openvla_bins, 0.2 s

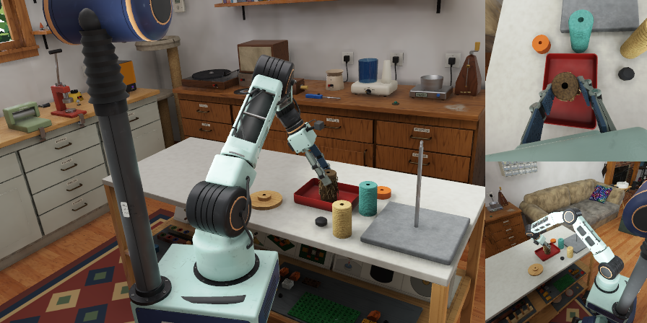R 281 45 1476, 55 82 17, -32 39 -86, 54. Base. Camera 726, -9 -92 -38

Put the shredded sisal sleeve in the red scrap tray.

128 128 128 128 128 128 127 128 128 128
